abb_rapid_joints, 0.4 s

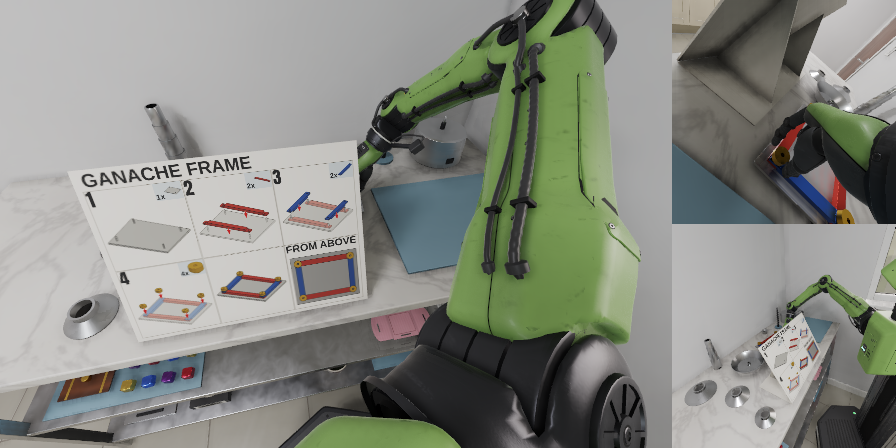R joints -45 127 82 53 70, 478 -392 41, 0 0 -100, 31 95 0, 8, tips -2 30 125, 32 63 125, 7 44 71, -10 42 64. Torso joints 599. Base. Head -38 48. Camera 112 -49 492, 53 -41 -74, -62 -79 0
MoveAbsJ [-45.4,127.0,82.2,53.4,69.6], vmax, fine, tool0;
g_MoveTo 8.3;
Set_thumb [-1.8,30.5,124.9];
Set_index [32.0,63.1,125.4];
Set_middle [6.8,44.4,71.2];
Set_ring [-10.1,41.6,64.0];
Set_torso [599.0];
Set_base [0.0,0.0,0.0];
Set_head [-38.0,48.1];

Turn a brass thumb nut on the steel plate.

g_MoveTo 0.0;
Set_thumb [11.0,41.7,124.5];
Set_index [24.2,51.2,122.8];
Set_middle [6.8,44.3,70.4];
Set_ring [-10.1,41.6,63.6];
